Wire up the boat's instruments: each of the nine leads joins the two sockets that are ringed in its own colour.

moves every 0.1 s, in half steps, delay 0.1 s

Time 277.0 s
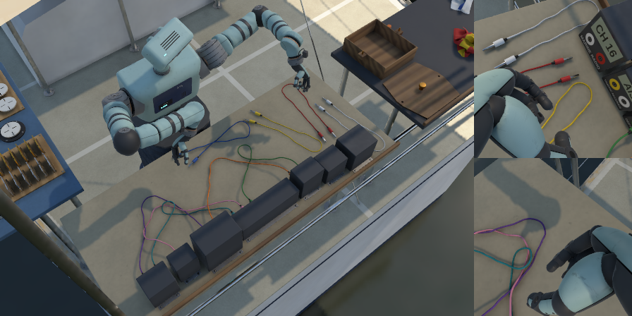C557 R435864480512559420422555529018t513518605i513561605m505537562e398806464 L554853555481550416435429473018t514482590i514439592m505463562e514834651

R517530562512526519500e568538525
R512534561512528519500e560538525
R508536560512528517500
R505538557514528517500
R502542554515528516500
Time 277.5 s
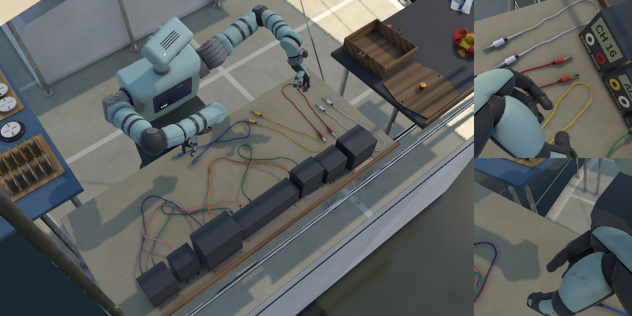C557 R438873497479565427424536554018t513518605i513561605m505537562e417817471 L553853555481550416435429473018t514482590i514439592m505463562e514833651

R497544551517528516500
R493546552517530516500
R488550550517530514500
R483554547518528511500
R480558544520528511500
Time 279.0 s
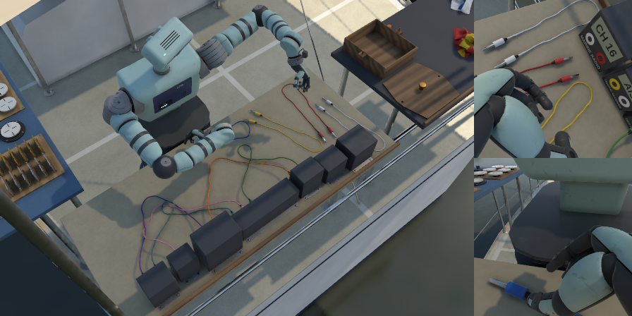C557 R433898521437571467453500588018t513518605i513561605m505537562e418858471 L553853555481550416435429473018t514482590i514439592m505463562e514833651

hold
R484512490500506500500t500502500i500499500
R473526481500510500500t500506500i500495500e464530480
R473526481500508500500
R478520488499506498500i500495500 L496496499
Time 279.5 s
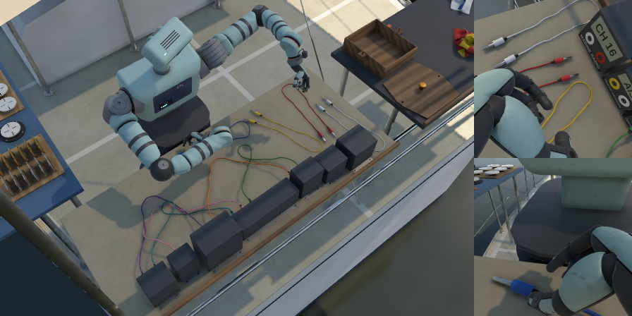C557 R431901519436571469456500590016t513520605i513560605m505537562e414861469 L553853555481550416435429473018t514482590i514439592m505463562e514833651

R481516493t499503499
R484514495500500500500t500507498i501494498m500500499
Rt500501500i500499500m500500501
R496500499t500504499i500496499m500500499
R496500499t500506498i501493498m500500497
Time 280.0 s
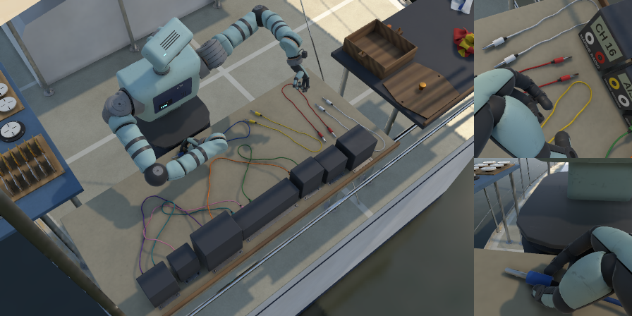C557 R427906517436571470458500591005t514527604i513553604m505537562e409865466 L553853555481550416435429473018t514482590i514439592m505463562e514833651

Rt500508498i501491498m500500497
Ri501493498m500500497
Rm500500497
Rt500508498i501493498
Rm500500497
hold
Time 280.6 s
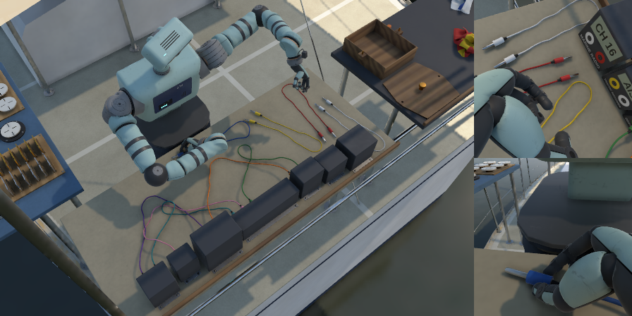C557 R426906516436571470458500591002t514529604i514551604m505537557e409865466 L553853555481550416435429473018t514482590i514439592m505463562e514833651

R498496501
R498482501i500492498m500500498
R498464501499498498500t499506498i500493498m500500498
R503446497490488495500t499503499i500496499m500501498
R513440494481478491500t500502499i501497499m500501500
R517454495478474488500t501504499i501496499m500500501
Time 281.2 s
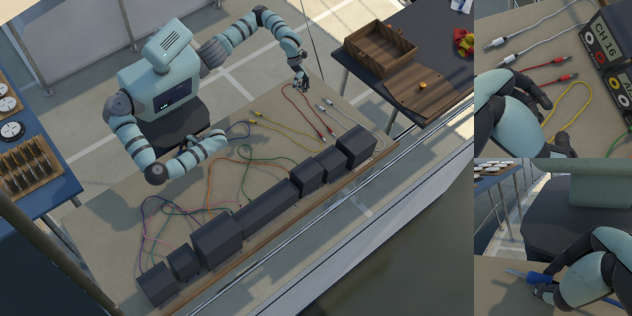C557 R427899516438571466455504589003t513529604i513551605m505537554e411859466 L553853555481550416435429473018t514482590i514439592m505463562e514834651

R519472492479474486500t501506499i501495499
R521484487479474486500t500503499i500498499
R523488487480474483500i500497499m500500501
R526490488482474482500
R528492487482474482500m500500501
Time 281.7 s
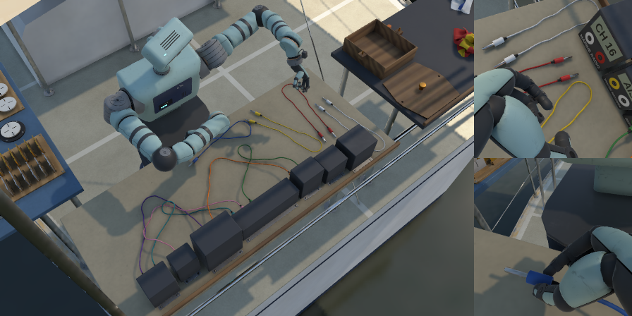C557 R434892512460568439437528572003t513528604i513552605m506537555e421842471 L553853555481550416435429473018t514482590i514439592m505463562e514833651

R529492485481474481500
R530492482483474478500
R530494482485474477500m500500501
R532494482485472477500
R534494481487472477500
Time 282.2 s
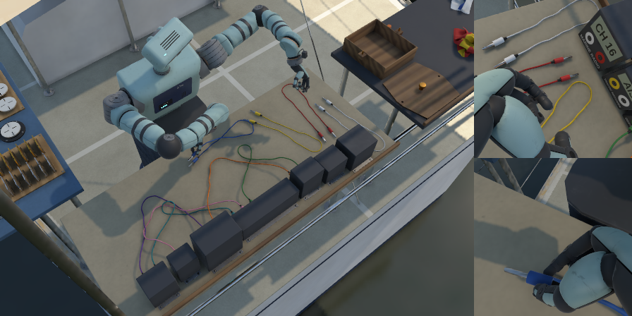C557 R444890507490561421429551549003t513528604i513552605m506537555e426831476 L553853555481550416435429473018t514482590i514439592m505463562e514833651

R535496479489474476500
R535498479490474476500
R537498476490472476500t501504500i501496499
R538498474491472478500t501505499i501495498m500500499
R542498473494472481500t501504499i500496499e491496490
